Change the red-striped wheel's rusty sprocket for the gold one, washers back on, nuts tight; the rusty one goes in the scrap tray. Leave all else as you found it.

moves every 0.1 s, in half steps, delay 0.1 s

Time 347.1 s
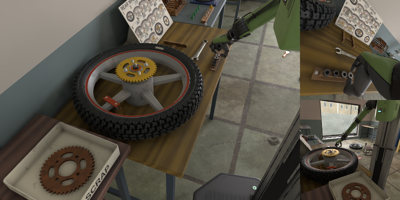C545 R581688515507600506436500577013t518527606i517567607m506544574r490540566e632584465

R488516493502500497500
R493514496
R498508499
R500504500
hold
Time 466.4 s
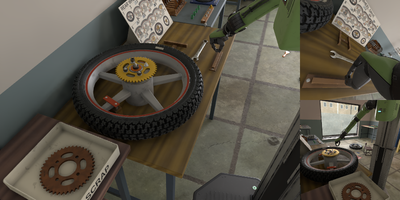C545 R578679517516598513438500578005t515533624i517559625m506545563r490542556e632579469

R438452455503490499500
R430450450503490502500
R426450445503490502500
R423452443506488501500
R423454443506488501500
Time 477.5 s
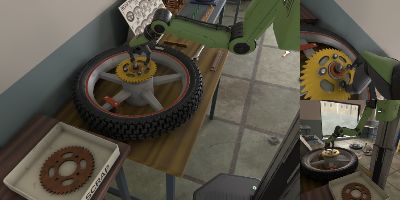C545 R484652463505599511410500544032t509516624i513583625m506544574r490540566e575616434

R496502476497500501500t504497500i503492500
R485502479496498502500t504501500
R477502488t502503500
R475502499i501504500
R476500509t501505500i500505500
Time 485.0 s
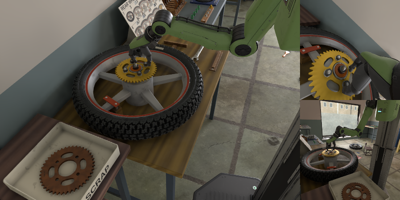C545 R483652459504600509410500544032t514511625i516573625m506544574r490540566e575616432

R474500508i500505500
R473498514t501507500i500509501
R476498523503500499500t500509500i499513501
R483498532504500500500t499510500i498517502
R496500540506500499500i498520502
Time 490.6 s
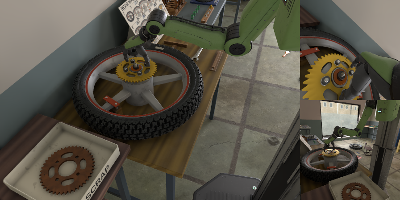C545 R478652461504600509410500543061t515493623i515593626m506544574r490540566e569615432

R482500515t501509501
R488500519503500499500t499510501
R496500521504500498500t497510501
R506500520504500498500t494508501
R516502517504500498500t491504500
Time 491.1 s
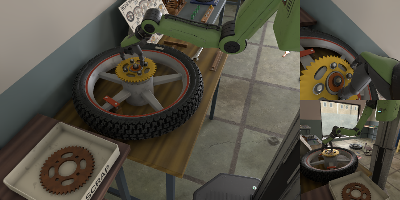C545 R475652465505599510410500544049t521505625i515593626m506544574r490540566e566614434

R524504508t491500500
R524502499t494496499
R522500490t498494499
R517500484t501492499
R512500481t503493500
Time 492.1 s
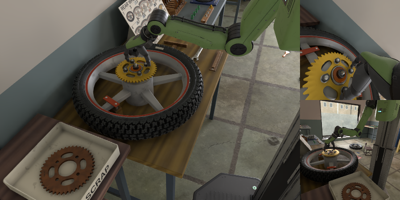C545 R480652460505599509410500543058t515496624i515593626m506544574r490540566e571616432

R476502509t501503501
R478500512t500506501
R483500520503500499500t498509501
R493500526504500498500t497507501
R505500529506500499500t495505500
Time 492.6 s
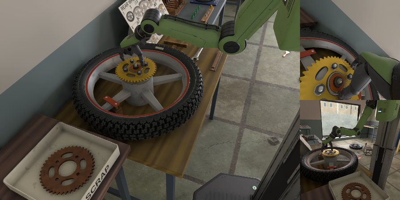C545 R474652464505599509410500544054t521499624i515593626m506544574r490540566e566614433

R518502528507500497500t495502500
R530500516507500497500t498498500
R535496508t500497500
R524496503504500498500
R511498502
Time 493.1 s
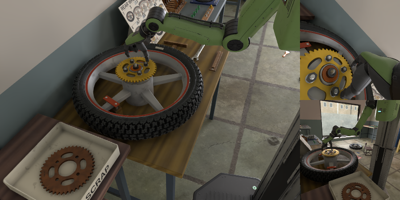C545 R481652469507599514410500544053t515500625i515593626m506544574r490540566e571614437

hold
hold
hold
hold
R502500497t500503500i500497500
R505500496t501515501i501484501m500500498r500501498
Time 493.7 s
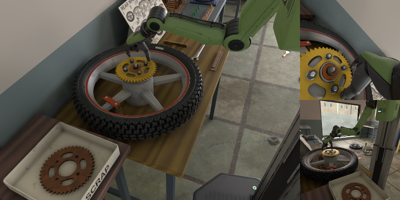C545 R481652469508599515410501544053t515500625i515593626m506544574r490540566e571614437

R507502497t500503500i500496500m499500500r500501500
R507500497t500501499i500498499
R507500497t499499499i499501499m500500501r500500501
R507500497i500496500
R507500497t500504500i500496500r500499500
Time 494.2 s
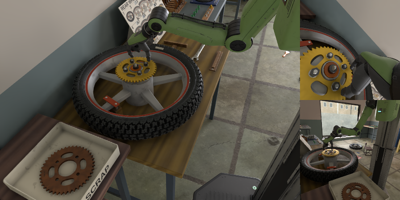C545 R483652468508599515410501544043t515506624i515586625m506543574r490541566e572614436

R507500497t500505500i500495500
R507500497i500496500
R506500494499500502500t500504500
R498500487498500503500t500503500
R494502480496500502500t501509499i501490499m500500499r500500499
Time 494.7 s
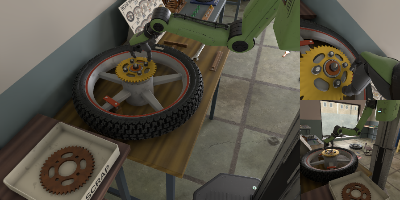C545 R484652467507599515410500544034t515512624i515579625m506544574r490540566e574615436

R499502476494500501500t500502500i500499500m500500501r500501500
R505500477i500502500m500500501
R506500478496500502500m500500501r500500501
R501500479496500502500t503497500
R494500480496500502500t505498500
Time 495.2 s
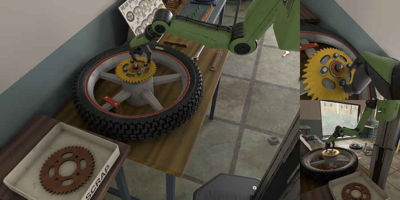C545 R485652462506599511410500544030t512516624i515578625m506543575r490541566e576616434

R485500482496500502500i501502500
R484500483496500502500
R492500486i500504500
R506500490t499501500i500504500
R518500494
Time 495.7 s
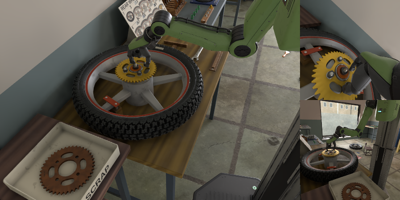C545 R483652458504600508410500544032t516514624i515578625m506543575r490540566e575617431

R521500504503500499500i500499500
R519500514504500498500
R510500525507500497500
R503502533507500497500
R496500530507500497500
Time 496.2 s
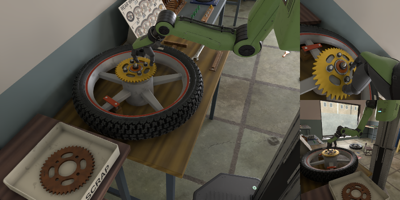C545 R487652460505599511410500544032t515514624i515579625m506543575r490540566e578617433

R491498525
R487498520504500498500
R485496517
R491498511
hold
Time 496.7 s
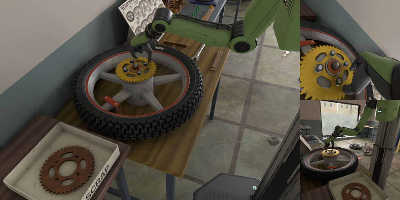C545 R485652467507599514410500544032t515514624i515579625m506543575r490540566e575615436

hold
hold
R495500490497500501500
R491502480496500502500
R498502477496500502500
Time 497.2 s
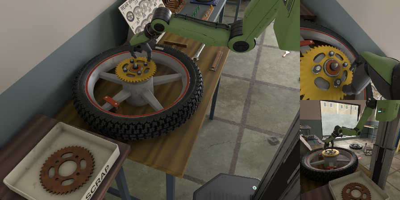C545 R484652466507599514410500544032t515514624i515579625m506543575r490540566e574615435

R508502476496500502500
R508500476496500502500
R502500478496500502500
R492500479496500502500t504500501
R485500479496500502500
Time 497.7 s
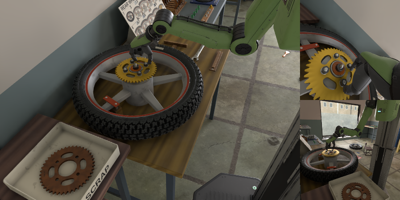C545 R485652462505599510410500544032t513514624i514578625m506543575r490540566e576616433

R484500483i501502501
R490500486497500501500t502503500
R505500489t500501500i500504501
R519500493
R524500503503500499500t499500500
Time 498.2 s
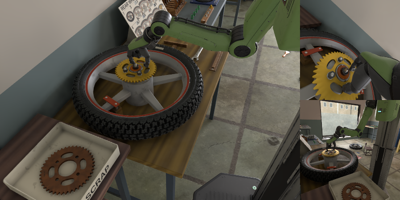C545 R484652457504600508410500544032t516515625i515580626m506543575r490540566e576617431

R521500515504500498500i500499499
R512500526507500497500
R502502532507500497500
R494500532507500497500
R490498527505500496500
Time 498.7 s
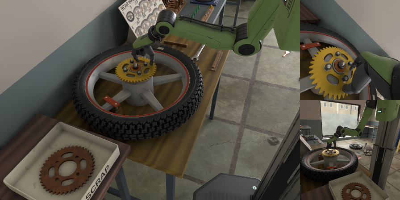C545 R487652462505599512410500544031t515515625i515579625m506543575r490540566e578617434

R487498520
R486496515503500499500
R492498509
hold
hold
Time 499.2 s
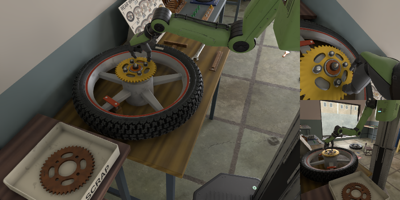C545 R485652467507599515410500544031t515515625i515579625m506543575r490540566e575615436

R500500500
R498498499t500504499i500496500
R498490499504494498500t500512499i500488500
R498480499508488498500t500512500
R496476500511484497500t500504500i500496500m500500499r500500499
R490476501512482496500t501518495i502483495m500500497r500500497
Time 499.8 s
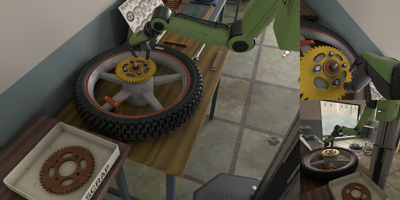C545 R484650467507598518408499540018t515524624i515570625m506543575r490540566e574615436

R480478502512478496500t500501500i500498500m500500499r499500500
R470484503514478497500t501516495i502484495m500500499r500500499
R463492503514478497500t499493502i499506502m500500502r500500502
R464500501512478496500t501508498i501492498m500500499r500500499
R474508493509480496500t499491503i498509503m500500501r500500501
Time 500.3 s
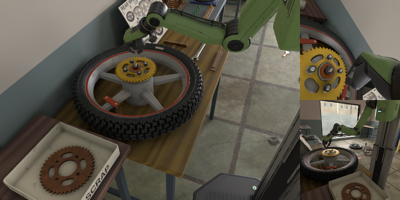C545 R478645469506595531402499522000t516537622i517557622m506543573r490540565e569614436

R487514487507484500500
R495510490t499492502
hold
R498500499500500500500
hold
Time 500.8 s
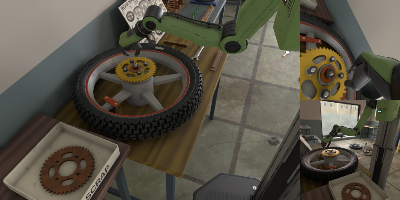C545 R474647467503593536401499511011t515528624i515565625m506543574r490540566e567614434

hold
R500506493500498500500
R499514486498496499500
R499522486
R499522490
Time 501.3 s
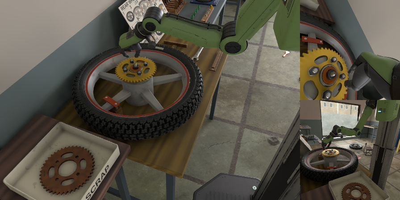C545 R474648466503593536400500509012t515528624i515565625m506543574r490540566e567614433

R499518494
R499514497500500500500
hold
R501502498500500500500
Rt500505500i500497500
